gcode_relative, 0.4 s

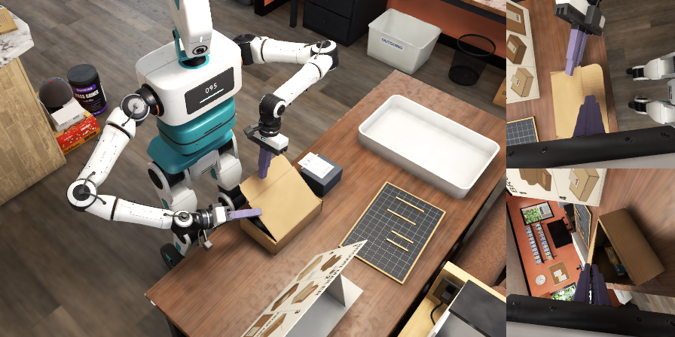R 473 -96 140, 35 89 -28, -53 -6 -84, 4. L 413 -14 218, 9 -23 -97, -99 -9 -7, 0. Base. Camera 1129 -709 1408, -48 44 -76, 68 74 0

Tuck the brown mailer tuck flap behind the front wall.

T1 G91 G1 X-0.4 Y0.2 Z-0.6 A0.0 B0.0 C0.0 S0.0
T2 G91 G1 X-10.4 Y-40.8 Z-33.8 A0.1 B-3.3 C-0.1 S0.0
